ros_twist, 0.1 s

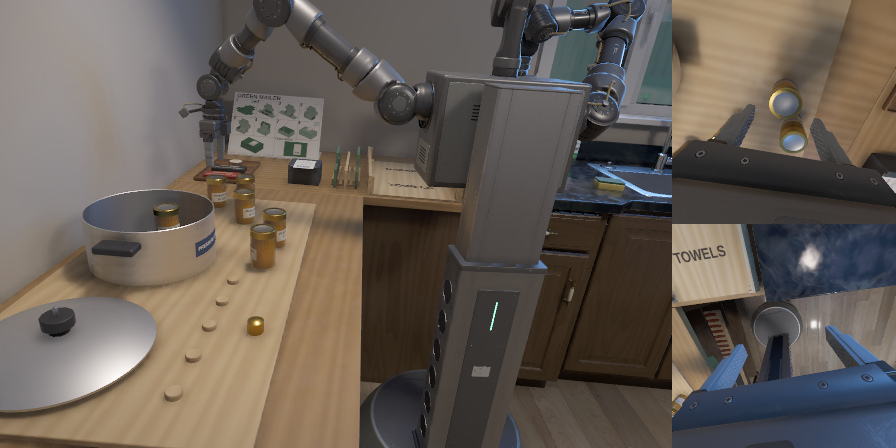R 353 -160 334, 0 0 -100, 0 -100 0, 110. L 225 756 164, 1 0 -100, 99 -16 1, 78. Base. Camera -1102 469 508, 93 -6 -37, -4 -100 7

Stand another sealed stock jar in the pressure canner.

right_twist: {linear: {x: 0.000, y: 0.000, z: 0.000}, angular: {x: 0.00, y: 0.00, z: 0.00}}
right_gripper: {position: 0.110}
left_twist: {linear: {x: 0.005, y: -0.002, z: -0.032}, angular: {x: 0.02, y: 0.04, z: 0.01}}
left_gripper: {position: 0.078}
cmd_vel: {linear: {x: 0.000, y: 0.000}, angular: {z: 0.00}}
